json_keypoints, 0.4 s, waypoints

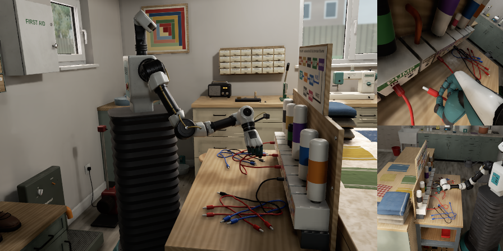R 448 -469 88, 19 12 -97, -22 -96 -16, 0, tips 18 37 106, 19 52 108, 6 45 62, -10 43 55, -22 42 50. Base. Camera -334 -1757 593, 31 93 -22, 95 -32 -4
{"arm": {"points": [424.6, -482.4, 204.9, 449.9, -458.9, 89.5, 445.5, -478.2, 86.4], "thumb": [17.7, 36.6, 106.0], "index": [19.0, 51.6, 108.3], "middle": [6.4, 45.3, 62.1], "ring": [-9.8, 43.3, 55.3], "little": [-22.4, 42.1, 50.1]}, "base": [0.0, 0.0, 0.000]}

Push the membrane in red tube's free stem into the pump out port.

{"arm": {"points": [431.4, -463.1, 182.3, 479.9, -461.6, 72.1, 471.7, -479.7, 70.1], "thumb": [19.2, 51.1, 98.0], "index": [22.0, 37.7, 98.3], "middle": [6.4, 45.4, 61.9], "ring": [-9.9, 43.4, 55.2], "little": [-21.3, 42.1, 50.3]}, "base": [0.1, 0.0, 0.000]}
